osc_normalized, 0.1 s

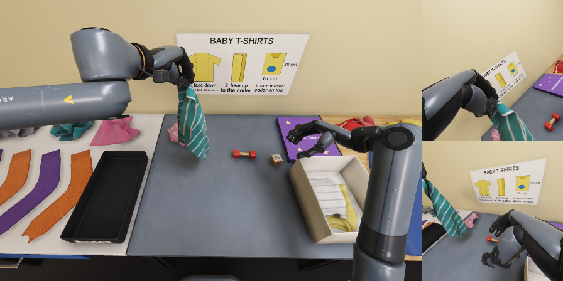R 475 -255 285, -6 70 -71, 100 9 0, 50, tips 16 14 123, 27 80 124, 6 80 125, -16 80 121. L 560 66 444, 31 -30 -90, -86 32 -41, 0, tips 16 -46 120, 24 -57 124, 6 -58 124, -13 -52 121. Base. Head 0 49. Camera 128 0 702, 66 0 -75, 0 -100 0

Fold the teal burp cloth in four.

[0.001, -0.001, 0.051, 0.000, 0.000, 0.000, -0.04, 0.000, 0.000, 0.000, 0.000, 0.000, 0.000, 0.000, 0.000, 0.000, 0.000, 0.000, 0.000, 0.000, 0.000, 0.052, 0.000, 0.000, 0.000, 1.00, 0.000, 0.000, 0.000, 0.000, 0.000, 0.000, 0.000, 0.000, 0.000, 0.000, 0.000, 0.000, 0.000, 0.000, 0.000, 0.000, 0.000]
